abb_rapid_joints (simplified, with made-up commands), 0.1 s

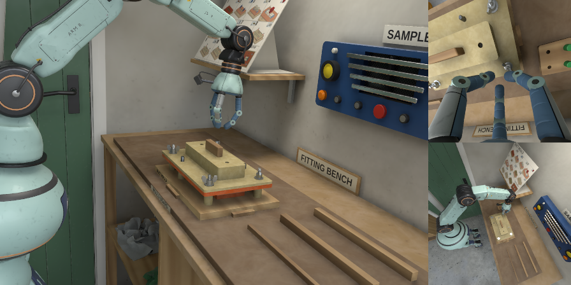R joints -3 34 78 -4 72 -39, 529 10 171, -18 -8 -98, 71 68 -18, 20, tips 0 -18 147, 15 9 146, -16 9 147. Torso joints 291. Base. Camera -24 -1071 475, 43 86 -29, 90 -43 6
MoveAbsJ [-3.0,33.8,77.7,-4.4,72.2,-38.8], v10, fine, tool0;
g_MoveTo 20.0;
Set_thumb [0.0,-18.1,146.6];
Set_index [15.3,8.9,146.4];
Set_middle [-15.8,9.1,147.1];
Set_torso [291.4];
Set_base [0.0,0.0,0.0];

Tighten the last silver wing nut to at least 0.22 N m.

MoveAbsJ [-4.3,37.0,75.8,-4.9,72.0,-48.8], v150, fine, tool0;
g_MoveTo 19.6;
Set_thumb [0.0,-18.3,146.3];
Set_index [15.4,9.1,146.6];
Set_middle [-15.4,9.0,147.0];
Set_base [0.0,0.1,0.0];
